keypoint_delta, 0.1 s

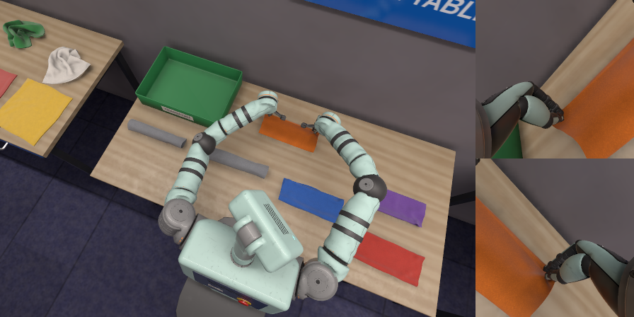R 343 1051 515, -6 99 -14, 38 15 91, 0, tips 12 34 105, 21 38 104, 3 42 105. L 148 1051 598, -6 99 -13, -38 -15 -91, 0, tips 11 -34 104, 15 -39 104, 4 -42 105. Base. Camera 1122, 0 94 34, 100 0 0

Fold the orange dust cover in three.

R498485493492493481492497481t502520492i494491496m501495498 L496485492493494481492497481t504485494i501508496m500506497 B500500500
